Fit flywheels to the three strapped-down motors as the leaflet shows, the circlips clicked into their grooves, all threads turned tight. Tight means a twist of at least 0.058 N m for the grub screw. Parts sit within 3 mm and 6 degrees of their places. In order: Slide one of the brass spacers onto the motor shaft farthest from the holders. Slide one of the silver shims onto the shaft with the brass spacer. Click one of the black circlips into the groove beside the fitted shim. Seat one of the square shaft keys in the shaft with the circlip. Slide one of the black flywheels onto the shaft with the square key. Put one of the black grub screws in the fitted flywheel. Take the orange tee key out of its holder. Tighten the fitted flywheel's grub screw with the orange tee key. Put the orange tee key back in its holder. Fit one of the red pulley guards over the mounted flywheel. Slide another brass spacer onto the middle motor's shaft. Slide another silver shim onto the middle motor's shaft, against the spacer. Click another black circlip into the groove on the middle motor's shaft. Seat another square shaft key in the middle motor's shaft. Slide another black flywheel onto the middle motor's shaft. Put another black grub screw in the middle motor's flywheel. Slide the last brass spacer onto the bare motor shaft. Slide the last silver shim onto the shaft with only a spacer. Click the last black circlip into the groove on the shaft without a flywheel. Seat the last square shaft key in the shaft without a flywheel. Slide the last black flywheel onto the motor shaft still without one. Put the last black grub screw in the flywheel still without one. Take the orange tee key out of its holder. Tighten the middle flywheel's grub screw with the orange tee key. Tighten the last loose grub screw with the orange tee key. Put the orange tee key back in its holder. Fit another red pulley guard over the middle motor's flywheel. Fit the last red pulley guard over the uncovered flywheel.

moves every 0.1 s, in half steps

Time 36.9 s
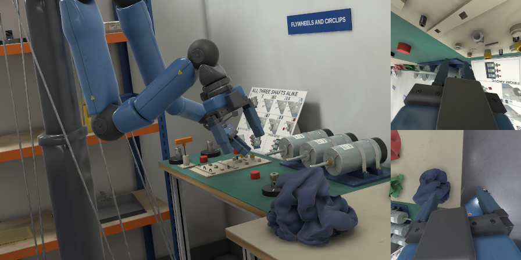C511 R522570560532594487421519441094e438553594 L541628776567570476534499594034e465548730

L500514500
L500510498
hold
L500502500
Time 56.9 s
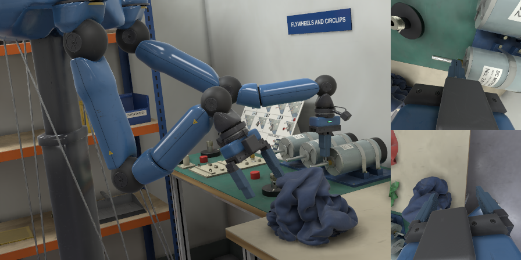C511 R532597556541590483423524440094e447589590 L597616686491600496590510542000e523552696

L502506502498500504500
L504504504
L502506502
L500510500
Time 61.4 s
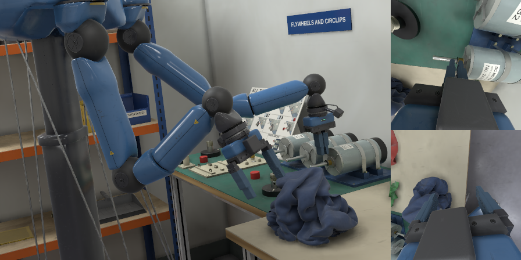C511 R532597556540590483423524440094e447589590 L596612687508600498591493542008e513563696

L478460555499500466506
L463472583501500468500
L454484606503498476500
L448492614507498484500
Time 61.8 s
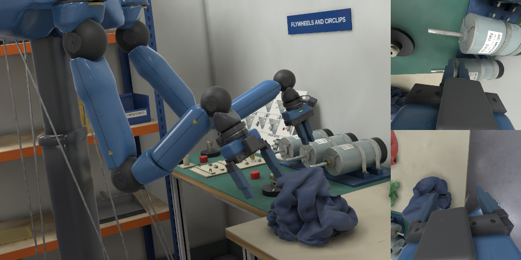C511 R532596556541590484423524440094e447589590 L587607706530596500587473542014e496577704

L446496616510500488500
L444500616510500492500
L442502614512500496500
L442506616512500500500
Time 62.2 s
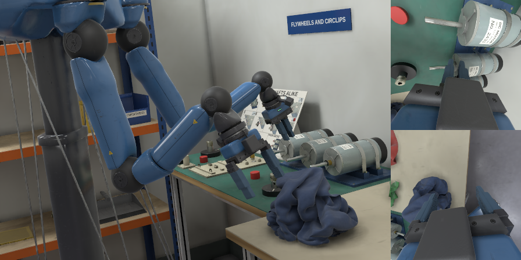C511 R532597556541590484423524440094e447589590 L574607732535593507585465540014e483583711

L442510616512500504500
L442512616510498506500
L442514614510498506500
L440520612508498510500
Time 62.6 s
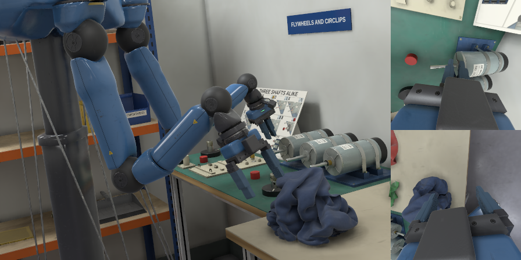C511 R532597556541590484423524440094e447589590 L561610758531594514586466538014e477585716

L440524612506498512500
L442528610502498514500
L442536608501496516500
L443544602495496520500
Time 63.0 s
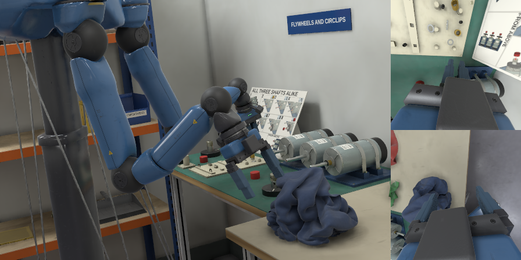C511 R532597556541590484423524440094e447589590 L548617782520597515589475539014e476584724

L445550592491496522500
L454554572487498522500
L468554547485498521500
L481544525485500517500
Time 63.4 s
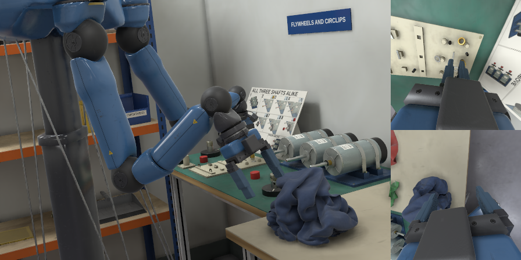C511 R532596556541590483423524440094e447589590 L539629796504600504590495542014e480579735

L490534510488500512500
L496522502494500506500
L498514500
L500510500
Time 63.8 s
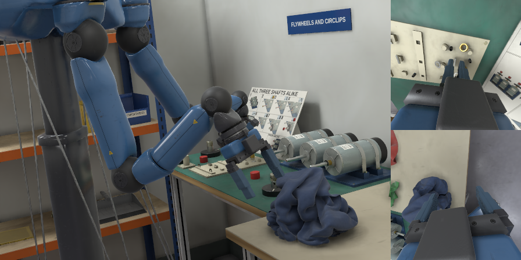C511 R532597556541590483423524440094e447589590 L538634796500600499591500542014e483576739

L500506500
hold
hold
hold
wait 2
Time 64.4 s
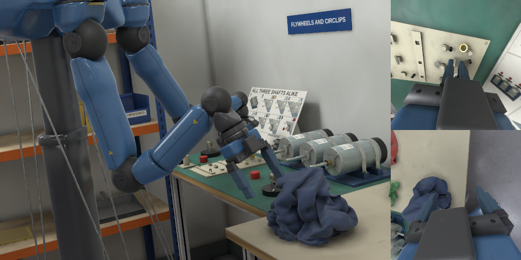C511 R532597556541590483423524440094e447589590 L538634796500600500591500542014e483576739

L498510498
L498522496500498502500
L498520496
L500512500
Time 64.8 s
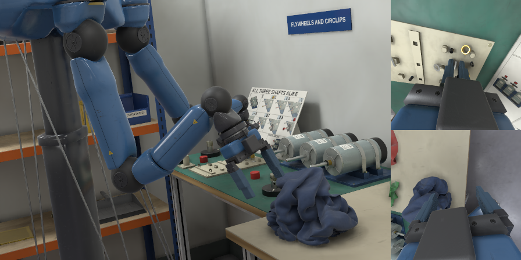C511 R532597556541590483423524440094e447589590 L538638796499600500590501543014e483576739

L500508500
hold
L500498500
L500498500500500500486
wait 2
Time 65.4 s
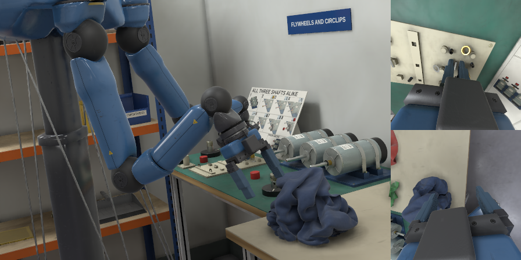C511 R532597556541590483423524440094e447589590 L538639796499600500590501543014e483576739

hold
hold
hold
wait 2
L502478500506500494500
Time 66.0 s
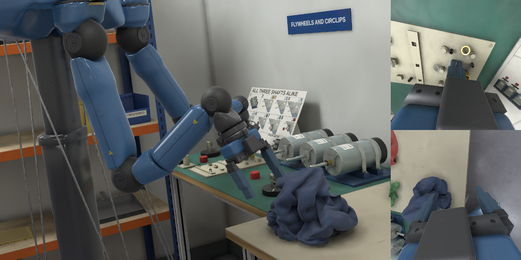C511 R532597556541590483423524440094e447589590 L538639796499600500590501543003e483576739

L506454494512504488500
L519432473519514481500
L532416449525522477500
L542416427523530477500
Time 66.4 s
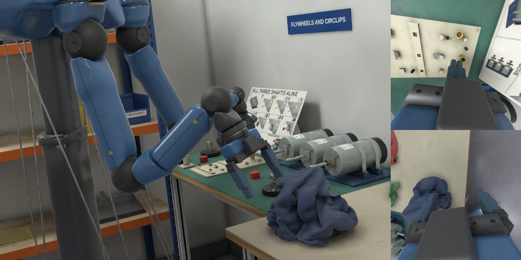C511 R532596556541590483423524440094e447589590 L542624790514598513593483533003e477582729

L549426410519536479500
L555436400517542483500
L555446396514544490500
L554456390512546494500
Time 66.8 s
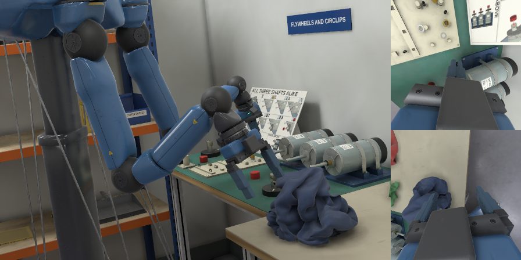C511 R532597556541590483423524440094e447589590 L554610769531593520595469501003e473586719

L556466384510548496500
L556472382508548498500
L556478382506550500500
L556484382506550502500
